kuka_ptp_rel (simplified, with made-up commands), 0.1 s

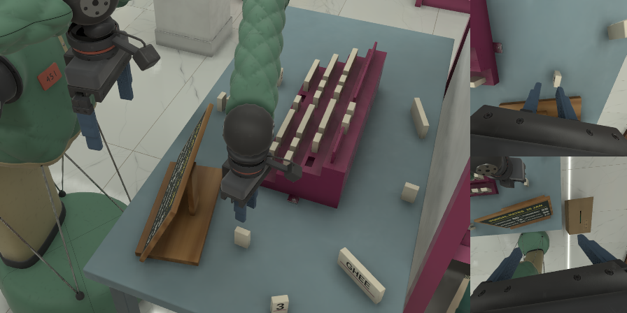R joints -1 121 32 123 -48 95 -135, 487 -373 361, 0 0 -100, 0 -100 0, 110. L joints 110 0 -102 87 -69 79 66, 683 -283 90, -1 1 -100, -29 -96 -1, 30. Torso joints 501. Base. Camera 813 -919 877, -16 69 -70, 97 24 0

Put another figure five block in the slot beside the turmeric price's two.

R: PTP_REL {A1 -0.05, A2 0.07, A3 0.03, A4 0.00, A5 0.02, A6 -0.04, A7 0.02}
L: PTP_REL {A1 -0.40, A2 -0.25, A3 -0.17, A4 -0.15, A5 -0.24, A6 -0.41, A7 0.48}
